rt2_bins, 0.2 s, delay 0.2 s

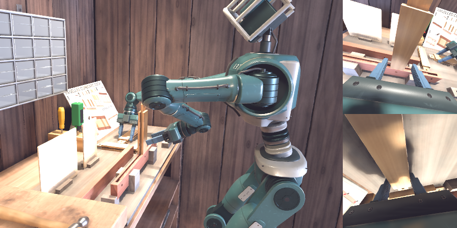R 635 -204 794, 2 42 -91, -100 4 0, 50. L 419 80 908, 91 -1 -42, -1 -100 1, 64. Base. Camera 145 1108 1279, 19 -95 -24, -98 -20 5

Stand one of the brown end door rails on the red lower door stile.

0 128 128 141 128 128 128 162 128 128 140 128 128 128 107 128 128 128
